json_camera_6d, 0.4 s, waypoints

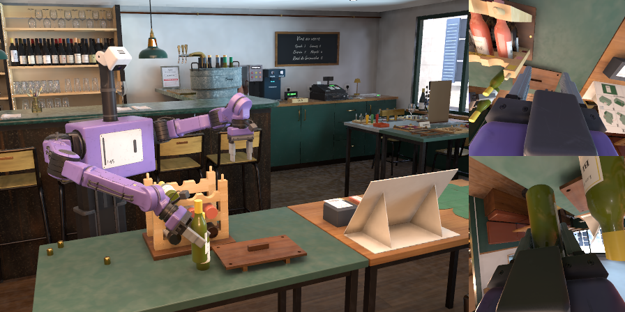R -99 262 1367, 79 62 2, 14 -21 97, 53. L 26 5 1714, 2 97 22, 93 -10 35, 61. Base. Camera 1507, -2 -98 -22
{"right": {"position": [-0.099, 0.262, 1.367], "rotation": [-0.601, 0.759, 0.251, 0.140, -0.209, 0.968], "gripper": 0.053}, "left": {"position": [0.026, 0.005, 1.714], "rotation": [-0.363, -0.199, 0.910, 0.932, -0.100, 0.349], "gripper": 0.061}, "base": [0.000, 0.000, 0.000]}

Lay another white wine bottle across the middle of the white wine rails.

{"right": {"position": [-0.103, 0.195, 1.358], "rotation": [-0.697, 0.699, -0.159, -0.072, 0.152, 0.986], "gripper": 0.043}, "left": {"position": [0.026, 0.005, 1.715], "rotation": [-0.364, -0.185, 0.913, 0.931, -0.097, 0.352], "gripper": 0.061}, "base": [0.001, 0.000, 0.000]}
